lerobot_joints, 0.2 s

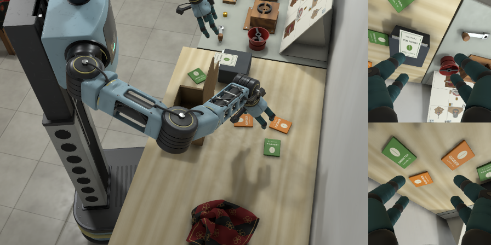R joints 78 38 -100 87 75 -51 -74, 571 -127 130, 30 23 -93, -60 80 0, 69, tips 19 -43 131, 19 43 131, -19 43 131, -19 -43 131. L joints 96 73 -112 129 61 -65 -28, 446 256 198, 37 -1 -93, 3 100 0, 70, tips 18 43 131, 19 -43 131, -19 -42 131, -19 42 131. Torso joints 772. Base. Camera 316 -1012 1311, 0 59 -80, 100 -5 -4
{"right_j1.pos": 78.4, "right_j2.pos": 38.2, "right_j3.pos": -99.5, "right_j4.pos": 86.6, "right_j5.pos": 75.2, "right_j6.pos": -51.4, "right_j7.pos": -73.6, "right_grip.pos": 62, "right_thumb_x.pos": 18.6, "right_thumb_y.pos": -42.8, "right_thumb_z.pos": 131.0, "right_index_x.pos": 18.6, "right_index_y.pos": 42.8, "right_index_z.pos": 131.4, "right_middle_x.pos": -18.6, "right_middle_y.pos": 42.6, "right_middle_z.pos": 131.3, "right_ring_x.pos": -18.6, "right_ring_y.pos": -42.6, "right_ring_z.pos": 131.1, "left_j1.pos": 96.1, "left_j2.pos": 72.7, "left_j3.pos": -112.1, "left_j4.pos": 128.8, "left_j5.pos": 61.4, "left_j6.pos": -64.5, "left_j7.pos": -28.0, "left_grip.pos": 63, "left_thumb_x.pos": 18.2, "left_thumb_y.pos": 43.4, "left_thumb_z.pos": 131.2, "left_index_x.pos": 18.6, "left_index_y.pos": -42.9, "left_index_z.pos": 131.2, "left_middle_x.pos": -18.6, "left_middle_y.pos": -42.5, "left_middle_z.pos": 130.9, "left_ring_x.pos": -18.6, "left_ring_y.pos": 42.4, "left_ring_z.pos": 131.5, "t1.pos": 771.5, "forward.pos": 0.0, "left.pos": 0.0, "turn_left.pos": 0.0}

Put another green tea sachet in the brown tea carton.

{"right_j1.pos": 76.9, "right_j2.pos": 36.0, "right_j3.pos": -99.9, "right_j4.pos": 83.4, "right_j5.pos": 69.4, "right_j6.pos": -51.8, "right_j7.pos": -59.2, "right_grip.pos": 73, "right_thumb_x.pos": 18.6, "right_thumb_y.pos": -48.9, "right_thumb_z.pos": 131.0, "right_index_x.pos": 18.6, "right_index_y.pos": 49.1, "right_index_z.pos": 131.4, "right_middle_x.pos": -18.6, "right_middle_y.pos": 48.8, "right_middle_z.pos": 131.2, "right_ring_x.pos": -18.6, "right_ring_y.pos": -48.9, "right_ring_z.pos": 131.0, "left_j1.pos": 91.1, "left_j2.pos": 67.4, "left_j3.pos": -113.5, "left_j4.pos": 129.1, "left_j5.pos": 55.6, "left_j6.pos": -65.7, "left_j7.pos": -12.9, "left_grip.pos": 74, "left_thumb_x.pos": 18.2, "left_thumb_y.pos": 49.5, "left_thumb_z.pos": 131.1, "left_index_x.pos": 18.6, "left_index_y.pos": -49.3, "left_index_z.pos": 131.1, "left_middle_x.pos": -18.6, "left_middle_y.pos": -48.7, "left_middle_z.pos": 130.8, "left_ring_x.pos": -18.6, "left_ring_y.pos": 49.5, "left_ring_z.pos": 131.4, "t1.pos": 771.4, "forward.pos": 0.0, "left.pos": -0.1, "turn_left.pos": 0.0}
